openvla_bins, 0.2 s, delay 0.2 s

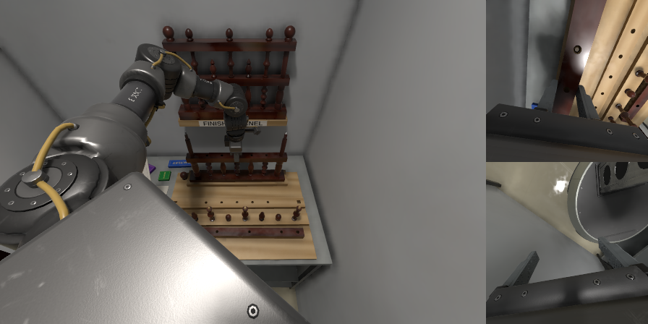R 206 863 565, -1 63 78, -77 -50 40, 110. L -28 -29 860, 0 57 82, 1 82 -57, 35. Base. Head 39 50. Camera 1610, 0 -65 -76

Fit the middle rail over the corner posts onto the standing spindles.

128 128 128 128 128 128 255 129 125 124 128 128 129 108 128 128 128 128 128
